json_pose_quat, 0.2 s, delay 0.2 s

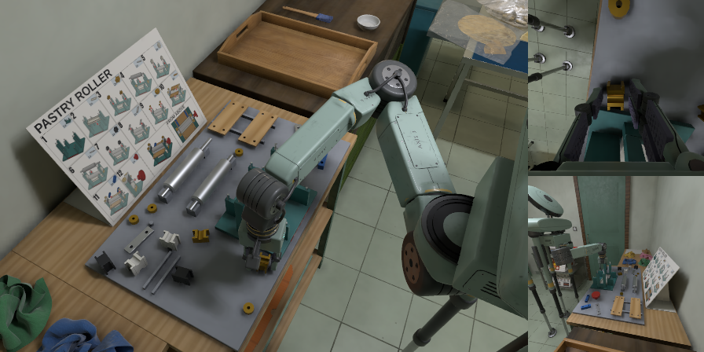R 542 60 40, 0 0 -100, 97 23 0, 38. Camera 345 428 845, 29 -56 -77, -88 -47 0
{"arm": {"position": [0.542, 0.060, 0.040], "rotation": [0.000, -0.622, -0.783, 0.000], "gripper": 0.038}}

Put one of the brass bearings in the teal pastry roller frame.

{"arm": {"gripper": 0.016}}
